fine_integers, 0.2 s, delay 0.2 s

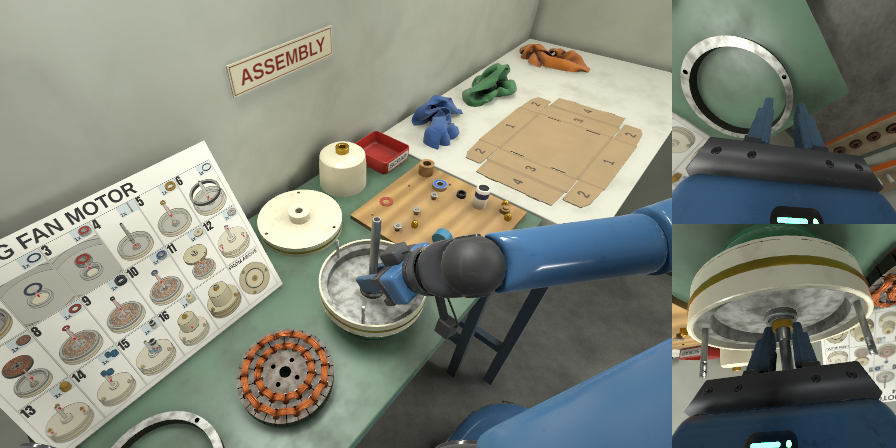R 453 49 77, 69 0 -72, 0 100 0, 26. L 410 503 66, 1 1 -100, -67 74 0, 31. Base. Camera 198 372 618, 51 -49 -71, -72 -70 -3
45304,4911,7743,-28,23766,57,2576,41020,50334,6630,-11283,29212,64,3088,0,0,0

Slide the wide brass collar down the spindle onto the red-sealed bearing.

45324,4910,7720,-31,23767,55,0,40737,51489,4396,-13304,28470,40,3088,19,-13,3
